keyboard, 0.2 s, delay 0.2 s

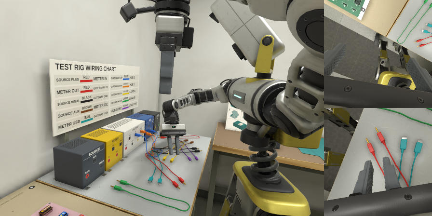R 76 346 754, 12 86 -49, -97 0 -24, 19. L 12 30 394, 0 100 0, 7 0 100, 110. Base. Camera 453, 1 20 98, 100 -6 0

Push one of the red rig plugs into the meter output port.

R> d4 f7 s1 q4
